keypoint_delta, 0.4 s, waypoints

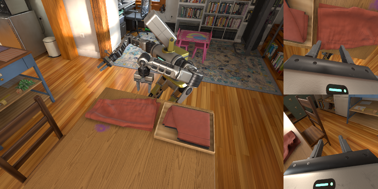R -365 709 1163, -75 42 -51, -56 0 83, 51. L 14 612 748, 0 100 0, -95 0 31, 60. Base. Camera 840, 0 66 75, 100 0 0

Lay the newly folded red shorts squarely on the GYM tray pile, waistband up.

R525473459536536499519534499 L478520488 B500500500
